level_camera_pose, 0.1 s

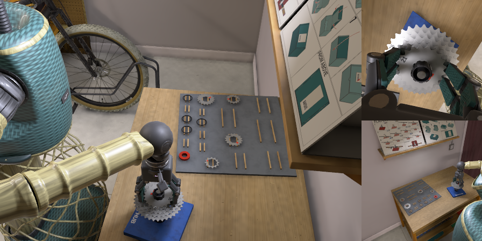R -54 904 671, 0 100 0, -100 0 5, 86. Camera 1044, 1 67 74, 100 -1 0
R486726418500600500400500505086

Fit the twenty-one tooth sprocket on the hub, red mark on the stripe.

R486726418500600500400500505096
